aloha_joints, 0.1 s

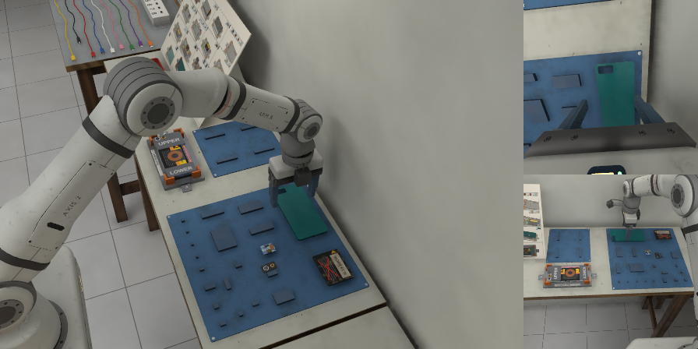R joints -15 45 82 0 53 -77, 665 158 48, -1 0 -100, 100 3 -1, 85. Torso joints 440. Camera 291 -598 965, 26 66 -71, 94 -35 2
[-0.255, 0.782, 1.436, 0.003, 0.932, -1.349, 0.77, 0.440]

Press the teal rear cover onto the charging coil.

[-0.234, 0.819, 1.404, -0.001, 0.924, -1.367, 0.77, 0.440]
